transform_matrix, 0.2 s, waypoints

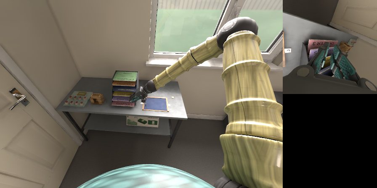R 775 -65 156, 29 63 -72, 12 72 68, 16. Base. Head -11 43. Camera 132 -17 808, 72 -14 -68, -19 -98 0
matrix: -0.949 0.120 0.293 0.775 0.285 0.723 0.629 -0.065 -0.136 0.680 -0.720 0.156; gripper: 0.016
base: 0.000 0.000 0.000
head: -0.194 0.750

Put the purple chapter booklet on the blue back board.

matrix: -0.929 0.226 0.293 0.775 0.369 0.623 0.690 -0.062 -0.027 0.749 -0.662 0.152
